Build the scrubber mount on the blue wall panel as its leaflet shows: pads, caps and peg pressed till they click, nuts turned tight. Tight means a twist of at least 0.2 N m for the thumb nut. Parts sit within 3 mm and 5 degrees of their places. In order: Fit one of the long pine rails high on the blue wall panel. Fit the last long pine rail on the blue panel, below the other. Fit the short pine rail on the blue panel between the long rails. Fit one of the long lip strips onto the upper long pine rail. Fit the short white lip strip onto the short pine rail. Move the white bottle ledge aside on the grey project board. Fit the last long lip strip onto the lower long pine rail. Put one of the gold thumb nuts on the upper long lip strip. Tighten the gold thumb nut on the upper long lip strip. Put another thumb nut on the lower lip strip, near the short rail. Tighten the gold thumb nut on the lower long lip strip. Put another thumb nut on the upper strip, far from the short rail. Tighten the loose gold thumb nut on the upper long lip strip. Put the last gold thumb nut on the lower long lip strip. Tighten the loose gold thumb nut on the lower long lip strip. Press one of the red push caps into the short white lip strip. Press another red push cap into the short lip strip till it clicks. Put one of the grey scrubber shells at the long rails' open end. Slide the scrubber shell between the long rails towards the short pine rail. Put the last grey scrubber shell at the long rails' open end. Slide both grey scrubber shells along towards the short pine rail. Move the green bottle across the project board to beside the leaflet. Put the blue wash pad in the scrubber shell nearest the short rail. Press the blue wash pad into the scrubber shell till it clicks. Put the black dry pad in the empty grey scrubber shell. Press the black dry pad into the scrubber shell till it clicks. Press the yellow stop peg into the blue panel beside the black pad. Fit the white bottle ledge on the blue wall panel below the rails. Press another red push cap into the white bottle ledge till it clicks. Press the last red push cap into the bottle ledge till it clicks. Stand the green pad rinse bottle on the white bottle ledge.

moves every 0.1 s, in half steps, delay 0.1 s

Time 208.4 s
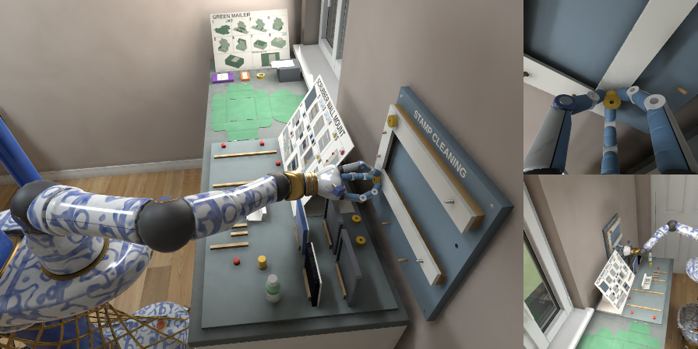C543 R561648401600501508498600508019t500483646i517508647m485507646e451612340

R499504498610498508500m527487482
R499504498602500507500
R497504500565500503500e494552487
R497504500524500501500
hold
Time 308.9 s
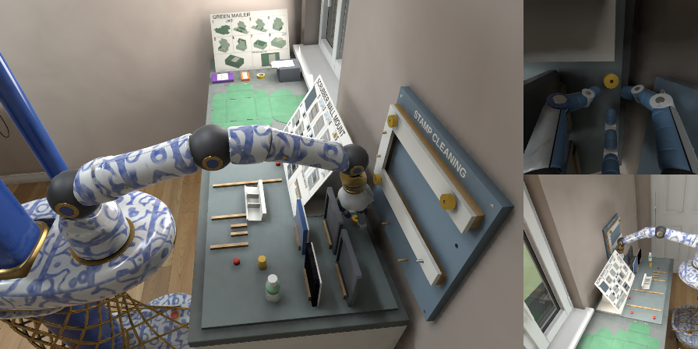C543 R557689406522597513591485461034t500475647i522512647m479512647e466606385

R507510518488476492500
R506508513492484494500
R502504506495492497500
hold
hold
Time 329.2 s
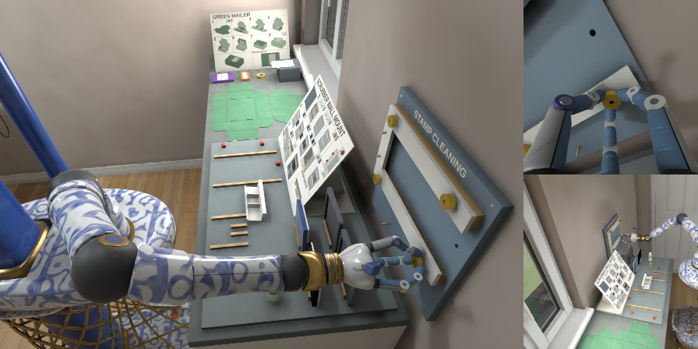C543 R566648341600501508502595468019t500483646i516509646m485507646e435608314

R499502498602500507500
R497502497563498505500
R497502497524498501500i472483479m528487481
Re496516495
R497502500
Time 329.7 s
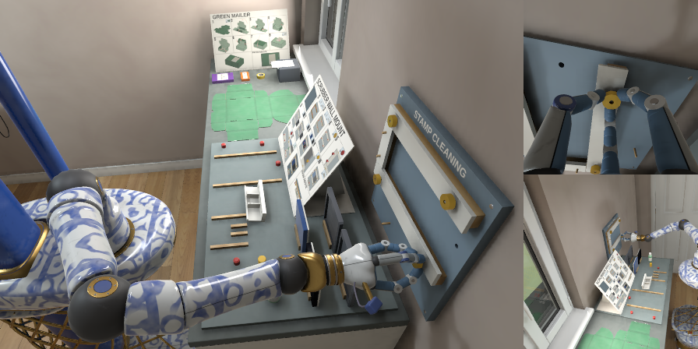C543 R566648341600500509497594535019t500483646i516509646m485507646e431623308

hold
Rt500516492i478487486m522490487
R499502498496500501500t500506497i492495496m508497496
R499502498487500500500t500499500i501500500m499500500
R499502498453502497500t500499500i501500500m499500500
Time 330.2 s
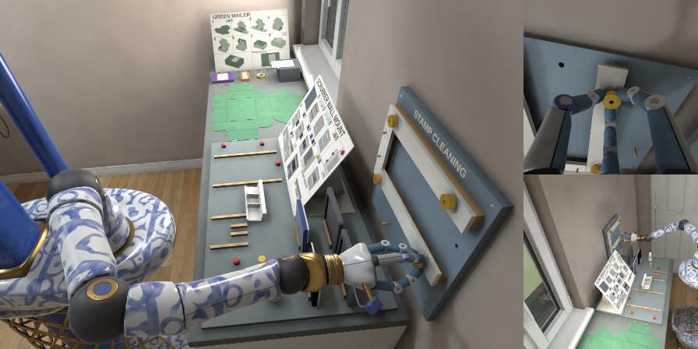C543 R566648341600500509497595532021t500482646i517510647m483508647e430623308

R499502498418502492500t500498500i501501500m499501500
R498502501397500492500i502501500
R500500500391500491500t500495499i504502499m497504499
R500500500391500491500t500495500i504502500m497504500
R500500500391500491500t500495500m497503500e529432551
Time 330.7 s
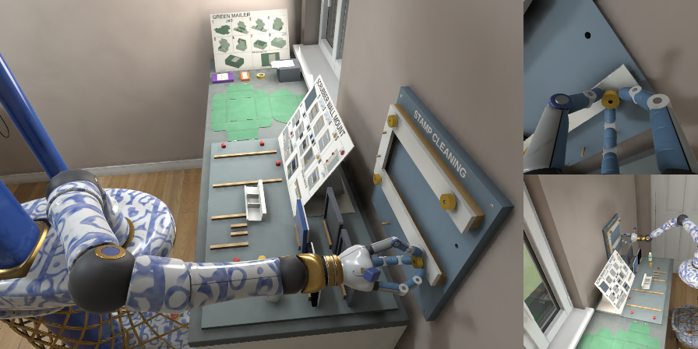C543 R566648341600500509505585447031t500477646i520512646m480511646e436606316

R501500502391500491500t500498500
R501498502393502493500
R500498500393502493500t500501500
R500498500391502491500
R500500500391500491500
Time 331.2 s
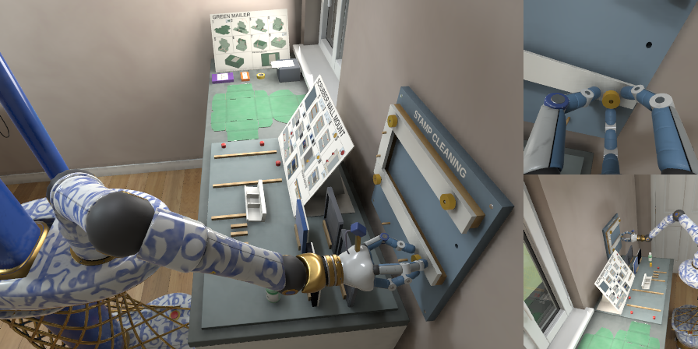C543 R566648341600500509509501400034t500475646i522512647m479512647e443593329

R500500500391500491500
R500498500391502491500
R501500502391502491500
R501500502394502491500
R502500499400502492500
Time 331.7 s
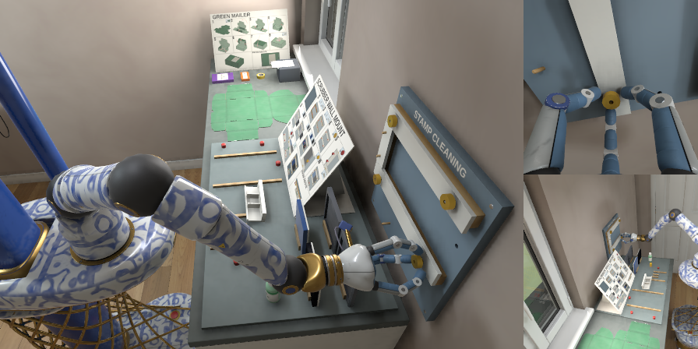C543 R566648341600500509506422438034t500475646i522512647m479512647e447588340

R500498500437500495500
R500500500476500499500
hold
R500500500
Rt500502500i497499500m502499500
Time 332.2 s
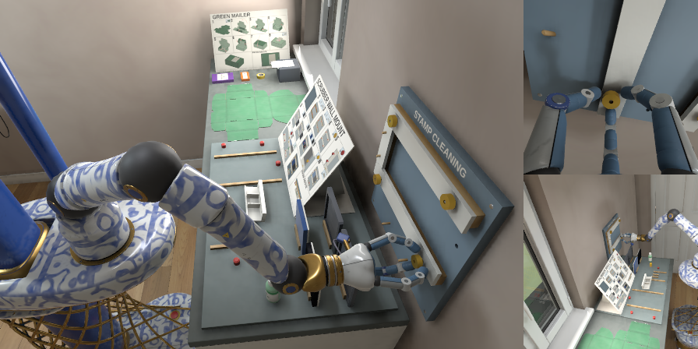C543 R566648341600501508503404472034t500475646i522512647m479512647e450586346

R500500500504500499500t500504500i496498500m504498500
R500500500507500499500i495497500
R500500500508500501500t500504500i496497500m504498500
R498500501513500503500t500504501i495497500m504497500
R498500501542500504500t500504501i498499500m504497500
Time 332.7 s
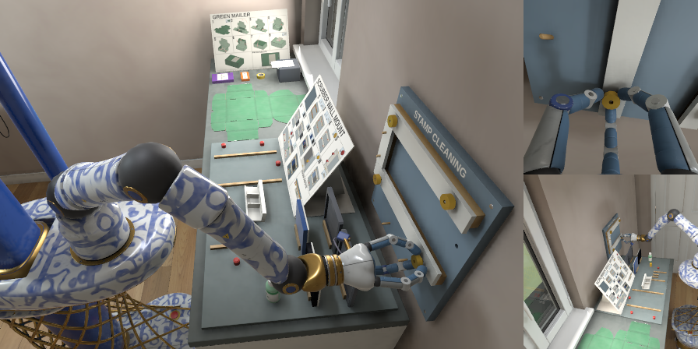C543 R566648341600501508503406467024t500480646i517510647m482510647e450587345

R500500500575500506500t500503498i494497497m506497497
R502500499597500508500t500512493i483491490m517490490
R500500500606500509500t500519488i473486482m526484482
R499500498609500509500t500521488i470486480m527483480
R499500498609500509500
